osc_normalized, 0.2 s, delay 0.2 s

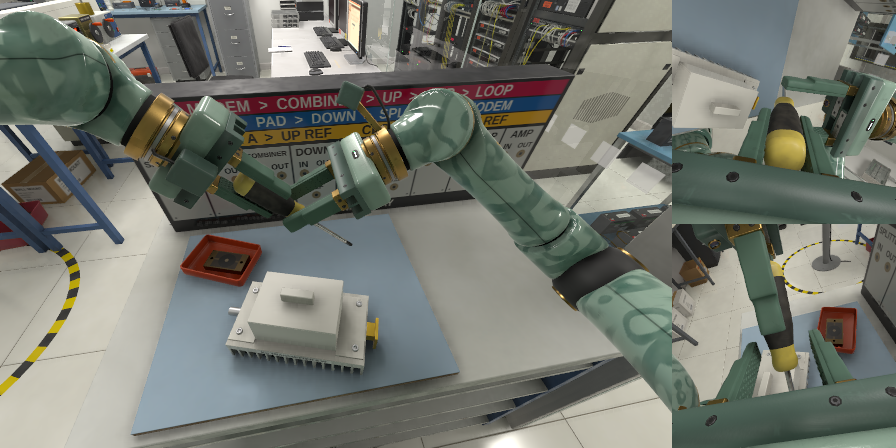R 447 12 252, -4 88 -47, 100 3 -2, 52. L 444 38 272, 2 -71 -71, 3 -71 71, 29. Base. Head -7 44. Camera 161 -10 493, 71 -9 -70, -12 -99 0

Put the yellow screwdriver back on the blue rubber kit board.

[-0.001, 0.004, 0.001, -0.002, -0.009, 0.005, 0.99, 0.000, 0.000, 0.000, 0.000, 0.000, 0.000, 1.00, 0.000, 0.000, 0.000, 0.000, 0.000]
